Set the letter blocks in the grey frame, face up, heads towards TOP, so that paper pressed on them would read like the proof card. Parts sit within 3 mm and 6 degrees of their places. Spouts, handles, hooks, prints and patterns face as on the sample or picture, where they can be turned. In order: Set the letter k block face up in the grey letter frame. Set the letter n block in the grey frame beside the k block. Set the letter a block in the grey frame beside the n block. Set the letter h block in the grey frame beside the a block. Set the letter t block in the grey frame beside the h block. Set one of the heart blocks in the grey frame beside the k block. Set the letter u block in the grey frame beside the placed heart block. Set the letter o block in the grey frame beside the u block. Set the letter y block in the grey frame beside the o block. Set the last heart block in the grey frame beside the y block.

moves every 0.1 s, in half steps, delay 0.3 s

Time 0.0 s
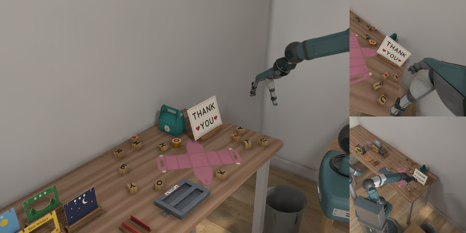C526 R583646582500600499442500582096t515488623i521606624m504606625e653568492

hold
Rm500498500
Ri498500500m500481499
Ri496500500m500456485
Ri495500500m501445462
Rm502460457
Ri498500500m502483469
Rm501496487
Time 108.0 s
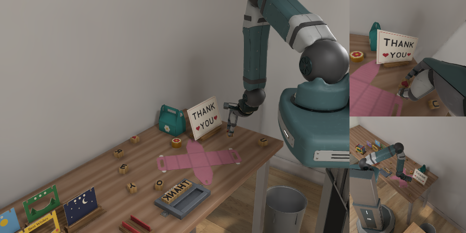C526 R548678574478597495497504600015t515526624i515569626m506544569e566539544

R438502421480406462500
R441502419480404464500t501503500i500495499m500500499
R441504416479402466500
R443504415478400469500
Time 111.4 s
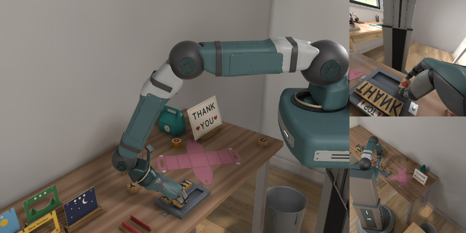C526 R497688484529586541580502440015t515526624i515568626m506544567e506570475

R499512498
R497510497500500500500
R497506497
R499502496
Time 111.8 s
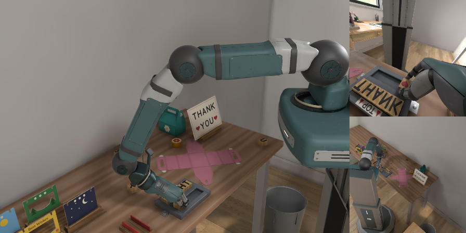C526 R497692483529586542580503439015t515526624i515568625m506544563e506573474

hold
hold
hold
R500496500498500501500
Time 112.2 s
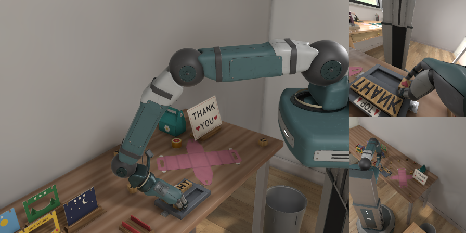C526 R497693483529586542580503440015t515526624i515568625m506544563e506575474

R500488500
R500478500500500500500
R500472500
R500474500
R500482500
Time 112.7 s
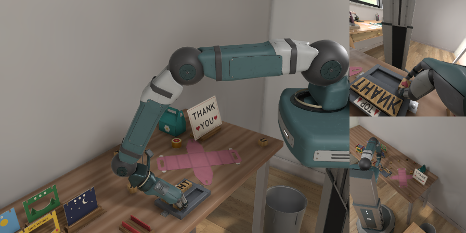C526 R496692483528586542580503440015t515526624i515568625m506544563e506573474

hold
hold
hold
hold
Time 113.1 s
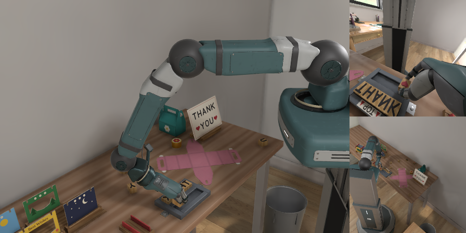C526 R496687483528586542580503440015t515526624i515568625m506544563e506568474

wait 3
R504500505497498500500
R507502508494496500500
R505510506
R503520503
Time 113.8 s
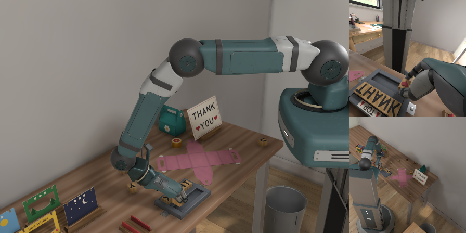C526 R496687483528586542580503440015t515526624i515568625m506544563e506568474

R500522500
R499516498
R499512498
R499512498
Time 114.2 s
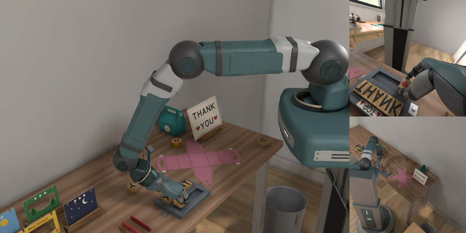C526 R497690484528587540581501441015t515526624i515568625m506544563e506570475

R499510498
R500508497498498501500
R499504496
hold
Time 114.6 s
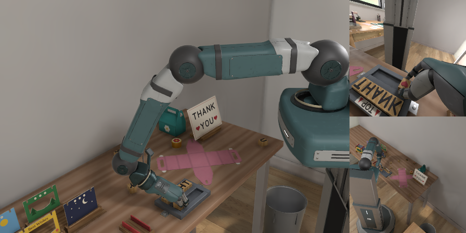C526 R497692483528587540581501441016t515525624i515567625m506544563e506573474

R499500498
R499500498500500500500
hold
hold
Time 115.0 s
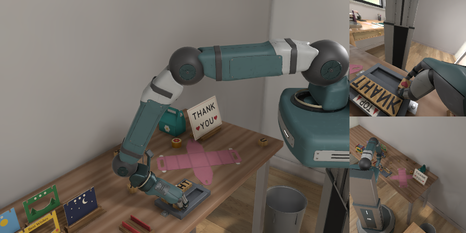C526 R497693483527588540581502442016t516525624i515567625m506544563e506574474

Rt499507499i501494499m500501500
Rt499502500i500498500m500501500
Rt500499500i500501500m500499500
Rt500497500i500503500m500499500
R500500500t500496500i500504500
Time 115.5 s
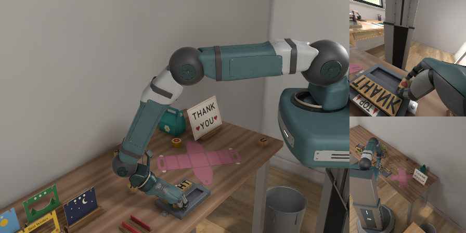C526 R497693483527588540582502442016t516525625i515567625m506544563e506574474

hold
Rt500499500i500503500
hold
hold
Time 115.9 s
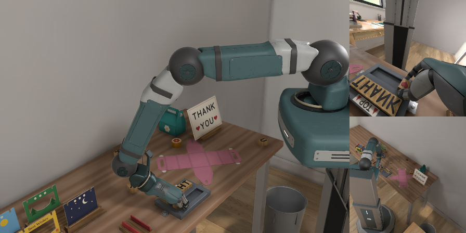C526 R497693483527588540582502442020t516522625i515569625m506544563e506574474

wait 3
R500498500
R502498499
R502494499m500500504
R502484499m500500506
R503470500t500496500i500505500m500499507
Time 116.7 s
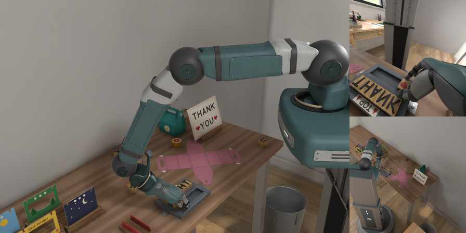C526 R497693483527588540582502442023t515521625i515572625m506544563e506574474

R509456508505508503500m500500506
R518450518512518508500m500500505
R536464535523536515500
R549484548533552520500
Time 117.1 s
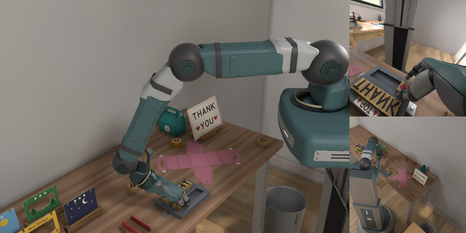C526 R497689482527588540582502442024t515520625i515573625m506543569e506570474

R558496558537564521500m500500501
R560500561538572523500
R563502564537578521500
R562500566534580521500
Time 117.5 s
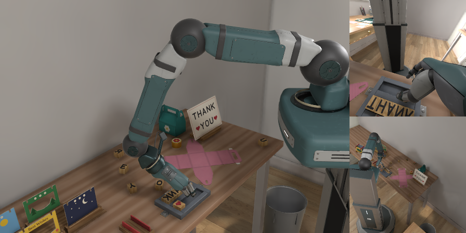C526 R504682489528583547564520426028t515517625i515577625m506543574e508556480

R560500567534586521500
R560500567533588520500
R562500566531592518500
R560500567530594519500
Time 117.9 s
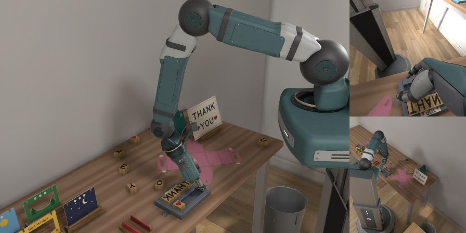C526 R517682503543576549512548413029t515517625i515577625m506543574e514546495

R561498569528598518500
R563498570527600519500
R563498570526600518500
R564498569524600519500
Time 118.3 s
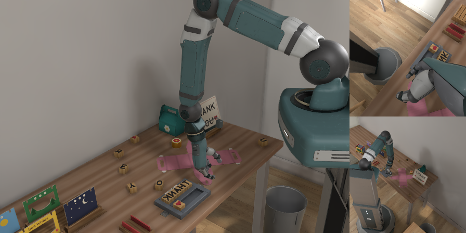C526 R531682517560574530452564439029t515517625i515577625m506543574e525539513

R568498571524600519500
R571498571523600520500
R574498571524600522500
R575496570525598523500
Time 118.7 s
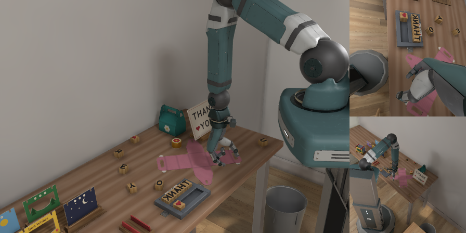C526 R545682531560580498420560502029t515517625i515577625m506543574e542535529

R577496568524594525500
R578498567524592525500
R580500566525590526500
R580500563526586528500
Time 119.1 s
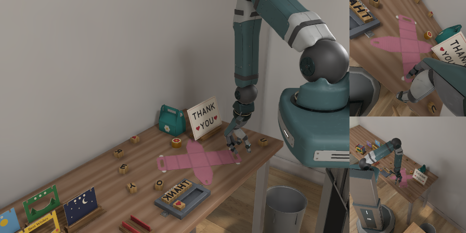C526 R559682545536590476438543566029t515517625i515577625m506543574e561534540

R579500561528582529500
R578502560529578531500
R575504557530574532500
R572504554530568532500
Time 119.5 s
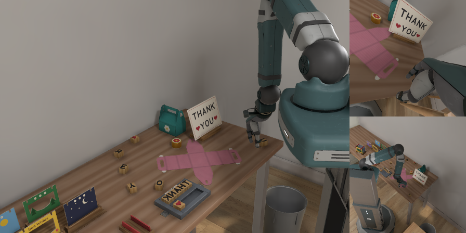C526 R571681557505597477481523595029t515517625i515577625m506543574e579536546

R560510543526554528500
R546518532521540521500
R527524519513522512500
R512524508
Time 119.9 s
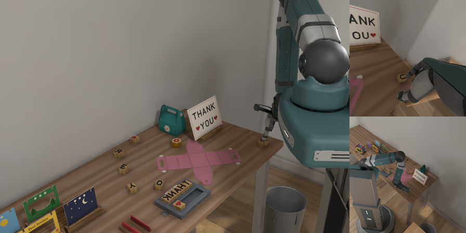C526 R587681572473596507539504592029t515517625i515577625m506543574e594543550

R504516502500502500500
R501506502500500500500
hold
hold
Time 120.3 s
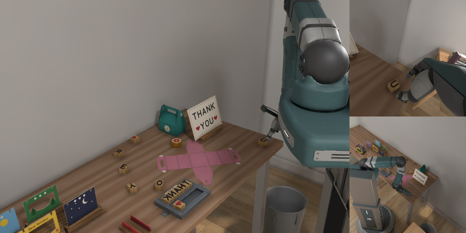C526 R593685577466591523556500583029t515517625i515577625m506543574e599551553

hold
R494504502503502503500
R489512509507506508500
R482520516512510514500
R477526520514512520500t500501500i500499500
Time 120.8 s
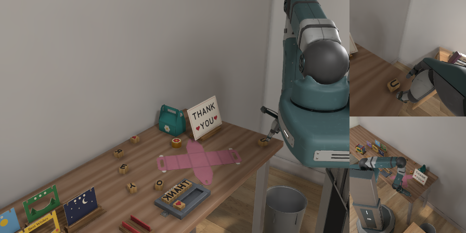C526 R593686577466591523556500583029t515517625i515577625m506543574e599552553

R480530517511512516500
R486528512509508511500t500507500i500494500
R492522507505504506500t500502500i500498500
R497514503t500505499i501496499m500500498
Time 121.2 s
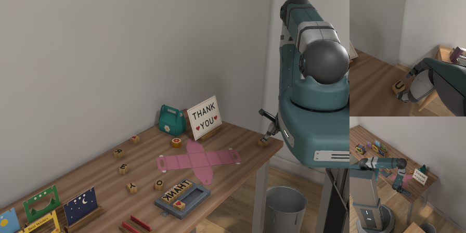C526 R590690581460586531561500579029t515517625i515577625m506543574e596559555

R500508500t500505500i500495500m500501500
Ri500496500m500500501
Rt499500500i499500500m500500501
Rt499503499i500498499m500500499
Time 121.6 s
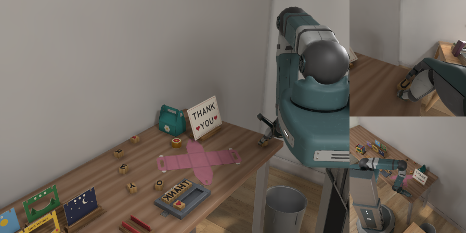C526 R587694583456582536564500577022t516521625i515573625m506543574e595566555

Rt500505498i501496499m500500497
R498500501496494495500t501507498i501494499m500500497
R498500504491488487500i501494499m500500497
R497498505485478479500i500493499m500500497
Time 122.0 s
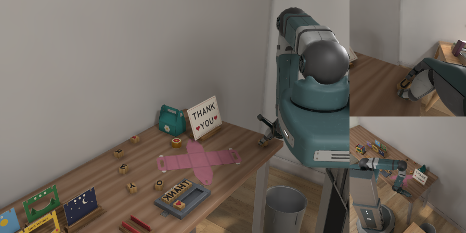C526 R588695582456582536564500577019t515523625i515571625m506544574e595567555

R497498505480468470500m500500497
R494498505480460464500t500505499m500500497
R494498505483456465500t500506499m500500497
R495500504487462472500
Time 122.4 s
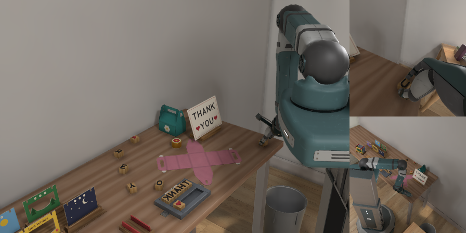C526 R587695583461588528557500582017t516525624i516570625m506544570e595563555

R495500504492474481500t500504499i501495499m500500498
R496500501497486490500t500502500i500498500m500500501
R497500500499496498500t500499500i500501500
R500502497501510507500t500497500i500503500
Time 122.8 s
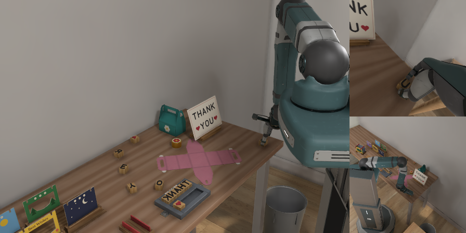C526 R587695583479597508531500595017t516525624i515570625m506544566e593556554

R503502497505518515500i500502500
R503502497506522516500
R503500497506522516500t499504500i500496500m500500507
R502500499503514510500
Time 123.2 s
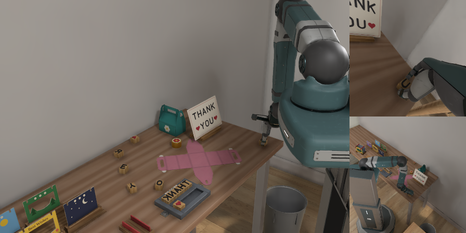C526 R587695583482598505526500597019t516524624i515572625m506544567e593556554

Ri500496500
Rt500498500i501500500
Rt501502500i501496500m500500499
Rt501506499i501493499m500500497
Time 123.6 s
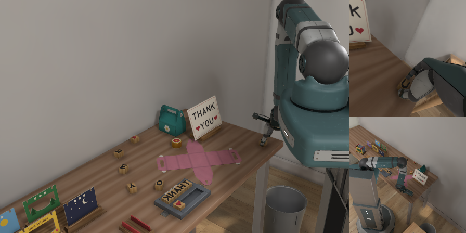C526 R587695583472595512541501591017t515525624i515570625m506543572e594558554

hold
Rt500508499i500493499m500500497
Rm500500497
Ri500493498m500500497
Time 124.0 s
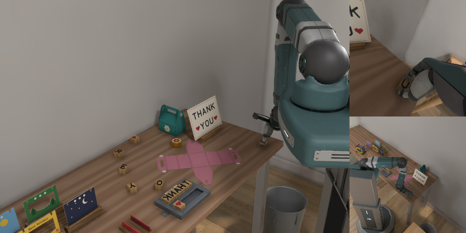C526 R587695583472595512541501591016t515525624i516569625m507544572e594558554

Rm500500497
R500498500
R499486498m500500497
R496470495
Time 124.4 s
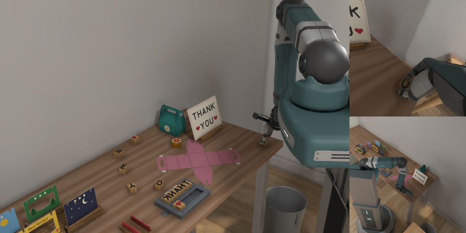C526 R587695583472595512541500591016t515526624i515568625m507544568e594558554

R484448482500496500500m500500497
R467436465502490499500
R442450439502484499500
R421472417500478500500m500501499
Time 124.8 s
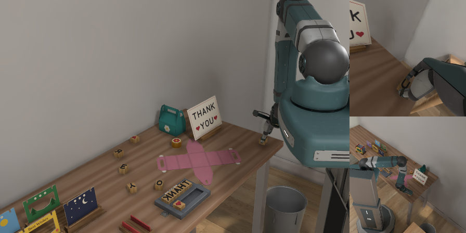C526 R587692583472595512541501591016t515526624i515568625m507544565e593555554

R409488406499472498500
R404496403499468498500
R403502399500464500500
R402502397500460500500
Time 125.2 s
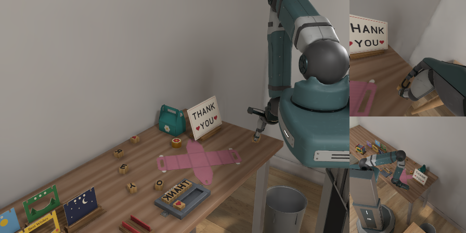C526 R574681568471595509528500596016t515526624i515568625m507544563e585546551

R400502399500458500500
R399500400498456501500
R400500399498452501500
R399500397500450500500
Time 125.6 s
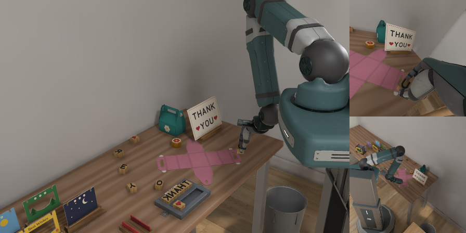C526 R555681547471596501501499600016t515526624i515568625m507545563e565549548

R399502397500448500500
R399502397500448500500
R400500396498448501500
R400500396498450501500
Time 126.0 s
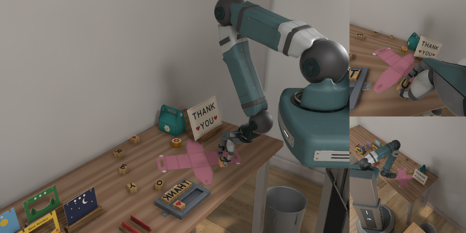C526 R535681526473596491467500594016t515526624i515568625m507545563e541552536

R402500397499452498500
R410502404499458498500
R427508421500468500500
R448516445498478501500
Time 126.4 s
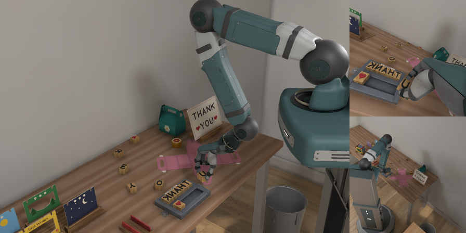C526 R516681505478596482435500576016t515526624i515568625m507545563e521550514

R471524469498488501500
R488524486
R497516497
hold
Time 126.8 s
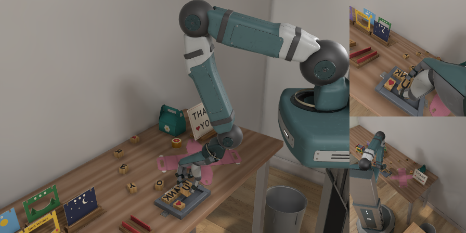C526 R502683490483596478421500561016t515526624i515568625m507545563e513549496

hold
R500500500t500508498i502493499
hold
hold
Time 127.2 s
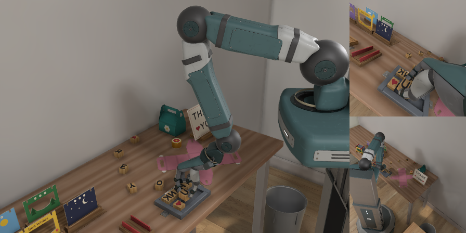C526 R502686490483596477420500560016t515526624i515568625m507545563e512552494

hold
R497500497504492499500
R495502494507488496500
R495508494505490496500
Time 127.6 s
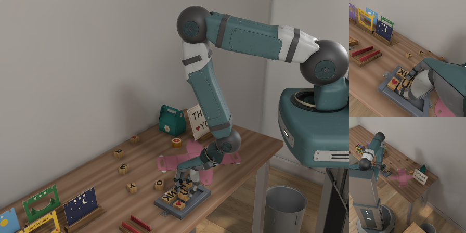C526 R502686489483596477420500561016t514526624i516569625m507545563e512552494

R497514497
R500516500
R500514500
R500512500
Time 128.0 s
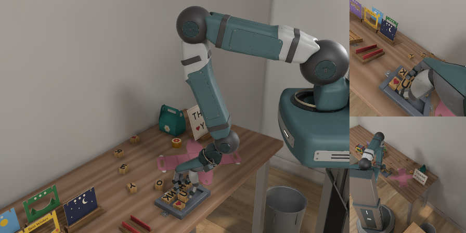C526 R501688489486597480417500555016t514526624i516569625m507545563e511552493

R499512498
R499514498
R497514497500498500500
R497510497
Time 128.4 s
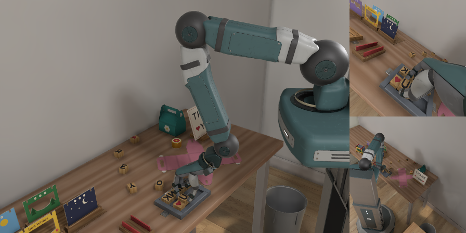C526 R501691489486597480417500555016t514526624i516569625m507545563e510555493

R497504497
hold
R497500500
hold
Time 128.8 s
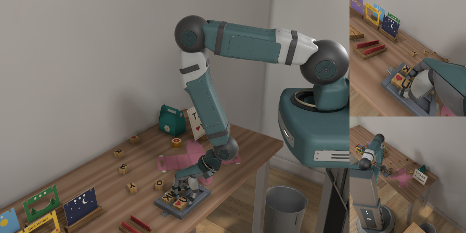C526 R501693488486597480416500555016t514526624i516569625m507545563e510558493

Rt502507499
Rt502505499i501494499
Rt500502500i500498500
R499498498t500499500i500501500
Rt500497500i500503500
R500494497i500503500
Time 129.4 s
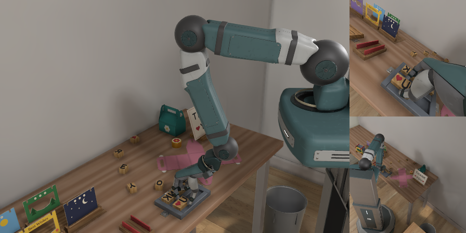C526 R501693488486597479416500555016t514525624i516568625m507545563e510558493

R502484499
R500470500t501498500i500502500m500499504
R492462512504498499500m500498507
R481460530506498498500m500498507
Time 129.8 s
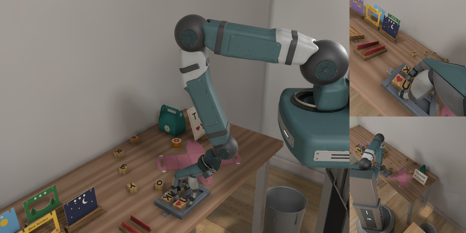C526 R501692488486597479416500555021t513523624i515571626m507545563e510557492

R464472557510498494500t501499500m500500506
R450488580513496491500m500501505
R440498596518492490500
R438498600518490490500
